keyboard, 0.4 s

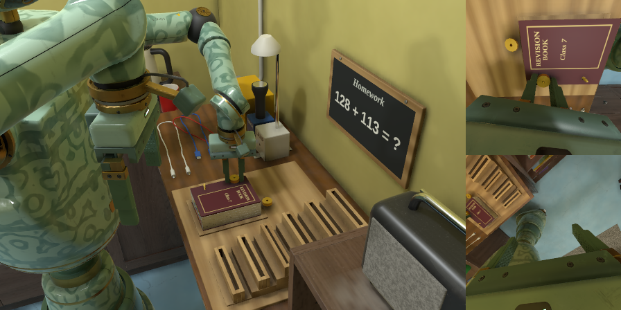R -136 341 440, 0 100 0, -9 0 -100, 110. L -30 664 873, 0 100 0, -100 0 -7, 25. Base. Camera 738, -3 56 83, 100 5 0

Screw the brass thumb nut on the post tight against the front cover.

L> w1 e51 x8
